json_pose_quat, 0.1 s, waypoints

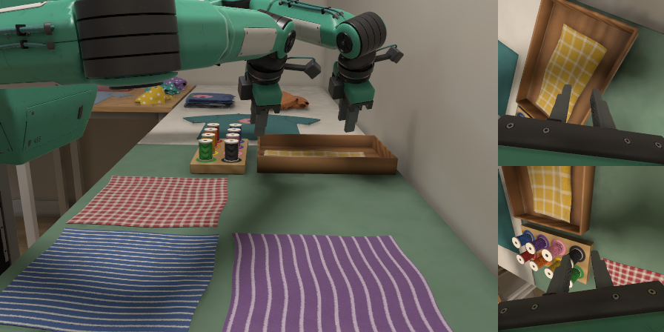R 529 86 120, -16 46 -87, 34 -80 -49, 29. L 712 166 120, -5 50 -87, 35 -81 -48, 29. Base. Camera 664 -848 321, -15 94 -29, 99 16 1
{"right": {"position": [0.529, 0.086, 0.120], "rotation": [0.249, -0.949, -0.190, 0.034], "gripper": 0.029}, "left": {"position": [0.712, 0.166, 0.120], "rotation": [0.257, -0.950, -0.178, -0.024], "gripper": 0.029}, "base": [0.000, 0.000, 0.000]}

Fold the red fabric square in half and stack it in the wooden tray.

{"right": {"position": [0.529, 0.067, 0.119], "rotation": [0.232, -0.946, -0.223, 0.042], "gripper": 0.031}, "left": {"position": [0.702, 0.156, 0.118], "rotation": [0.243, -0.946, -0.214, -0.015], "gripper": 0.031}}
